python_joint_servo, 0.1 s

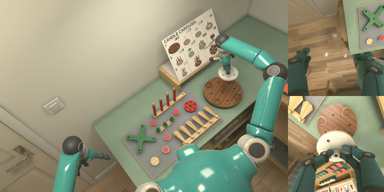R joints 127 74 -121 75 112 -92 41, 493 -445 247, -11 -23 -97, 90 -43 0, 16, tips 0 -15 145, 12 23 146, -12 14 147. L joints 115 117 -76 121 -61 108 -58, 270 418 314, 1 1 -100, 0 -100 -1, 126, tips 0 75 145, 12 -74 147, -12 -74 147. Torso joints 477. Base. Camera -161 193 1286, 56 -11 -82, -38 -92 -14
right.servo_j([2.213, 1.291, -2.108, 1.313, 1.947, -1.610, 0.722])
right.gripper.move(0.016)
right.move_thumb(0.000, -0.015, 0.145)
right.move_index(0.012, 0.023, 0.146)
right.move_middle(-0.012, 0.014, 0.147)
left.servo_j([2.010, 2.047, -1.328, 2.106, -1.064, 1.889, -1.007])
left.gripper.move(0.126)
left.move_thumb(0.000, 0.075, 0.145)
left.move_index(0.012, -0.074, 0.147)
left.move_middle(-0.012, -0.074, 0.147)
torso.move(0.477)
base.move(0.000, 0.000, 0.000)

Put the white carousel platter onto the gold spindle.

right.servo_j([2.193, 1.272, -2.102, 1.277, 1.945, -1.602, 0.698])
right.gripper.move(0.002)
right.move_thumb(0.000, -0.011, 0.144)
right.move_middle(-0.012, 0.008, 0.145)
